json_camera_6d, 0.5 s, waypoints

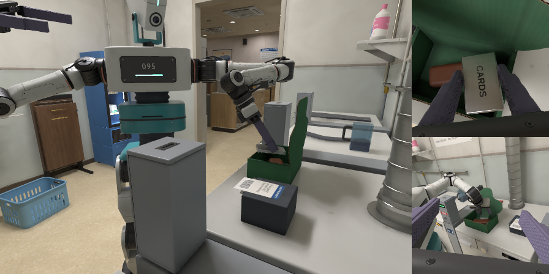R -391 -299 595, 98 10 17, 8 55 -83, 128. L 228 28 788, 55 82 14, -14 26 -96, 57. Base. Camera 1206, -1 -97 -26
{"right": {"position": [-0.391, -0.299, 0.595], "rotation": [0.173, -0.827, -0.536, 0.084, 0.554, -0.828], "gripper": 0.128}, "left": {"position": [0.228, 0.028, 0.788], "rotation": [0.823, -0.507, -0.256, -0.137, 0.259, -0.956], "gripper": 0.057}, "base": [0.000, 0.000, 0.000]}

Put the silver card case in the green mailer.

{"right": {"position": [-0.391, -0.299, 0.595], "rotation": [0.173, -0.827, -0.536, 0.083, 0.554, -0.828], "gripper": 0.128}, "left": {"position": [0.261, 0.031, 0.828], "rotation": [0.785, -0.591, -0.185, -0.035, 0.257, -0.966], "gripper": 0.047}, "base": [0.000, 0.000, 0.000]}
